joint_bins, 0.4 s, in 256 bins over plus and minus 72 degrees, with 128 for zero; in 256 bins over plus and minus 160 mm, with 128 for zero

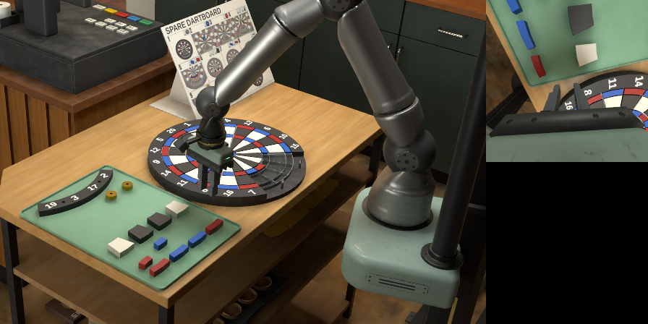R joints 2 27 12 117 -9 37 -45, 484 61 75, 0 0 -100, 88 -48 0, 25. Torso joints 489. Base. Camera 75 1518 1029, 19 -84 -50, -96 -26 7

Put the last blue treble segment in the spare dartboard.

113 137 131 111 125 137 139 59 128 128 128 128
